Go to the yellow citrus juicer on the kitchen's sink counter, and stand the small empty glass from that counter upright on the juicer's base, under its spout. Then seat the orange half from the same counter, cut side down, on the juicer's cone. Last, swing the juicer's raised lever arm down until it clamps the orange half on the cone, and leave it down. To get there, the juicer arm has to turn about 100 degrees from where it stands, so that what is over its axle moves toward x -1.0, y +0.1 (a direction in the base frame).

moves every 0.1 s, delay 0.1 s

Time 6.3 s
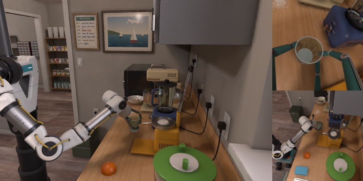C516 R504627510549573548570499429052t500433699i507505698m481511700e410607415

Ri489476491m514492497
hold
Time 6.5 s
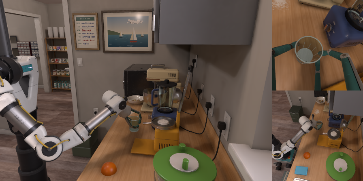C516 R504627509549573548570499429047t500432699i507504698m489507699e410607415

Ri486494496m516490495
Ri482494494m517487493
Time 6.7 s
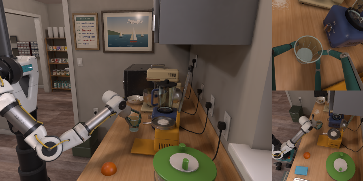C516 R504627509549573548570499429045t500430698i508503698m493505699e410607415

Ri480494493m517485491
Ri480490491m516482491
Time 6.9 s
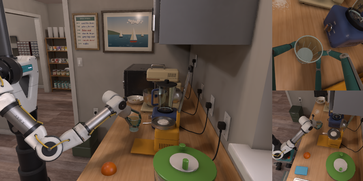C516 R503627510549573548570499429043t500431698i506505699m496506699e410607415

Ri481488490m514480490
R499497500i482487490m514478490
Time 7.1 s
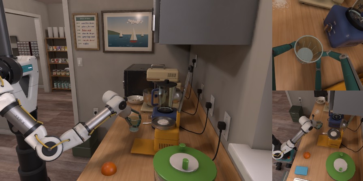C516 R504627510549573548570500429042t500431698i504505698m495505699e410607415

R499488498500502500500
R498478495500505500500
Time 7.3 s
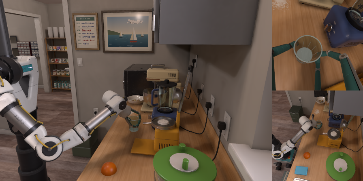C516 R503627510549573548570500429042t500429698i503503698m494503699e410607415

R496468488500510501500e504496499
R494465481500514501500e504496497
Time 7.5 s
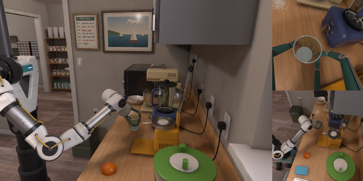C516 R503624508550573546568500427042t500428698i503502697m494503699e411606414

R492470474500517501500e505493486
R491478468499520501500e508488474
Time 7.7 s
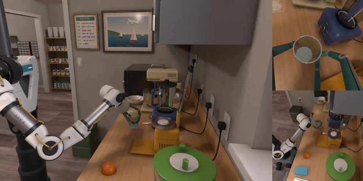C516 R503618505553573542562500422042t500428698i503502697m494502699e411606414

R491488463499522501500e509485465
R490495461499523501500e510482462
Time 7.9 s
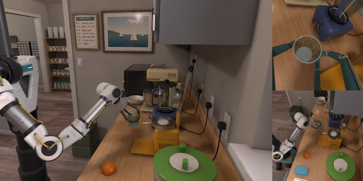C516 R502615499557574536553500415042t500428698i503502697m494502699e412604411

R490500460500523501500e509481461
R490501459500523501500e509478463
